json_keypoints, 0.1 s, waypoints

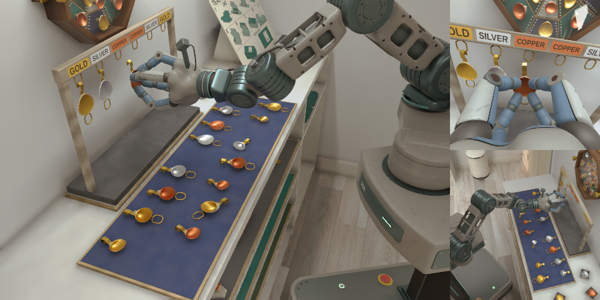R 634 -293 236, 86 -50 -9, -44 -67 -60, 24, tips 0 -23 156, 22 0 155, 0 21 155, -22 0 155. Base. Camera 557 597 631, -11 -82 -57, -99 15 -2
{"arm": {"points": [530.8, -233.8, 246.3, 644.3, -278.6, 249.3, 624.6, -308.2, 222.6], "thumb": [0.0, -23.0, 155.5], "index": [22.1, 0.0, 155.2], "middle": [0.0, 20.5, 154.9], "ring": [-21.7, 0.0, 155.1]}, "base": [0.0, 0.0, 0.000]}

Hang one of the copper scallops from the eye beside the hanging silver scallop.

{"arm": {"points": [539.8, -239.2, 239.4, 649.3, -289.6, 248.5, 638.5, -308.0, 228.0], "thumb": [0.0, -20.5, 154.5], "index": [16.8, 0.0, 153.2], "middle": [0.0, 16.1, 153.2], "ring": [-17.3, 0.0, 153.2]}}
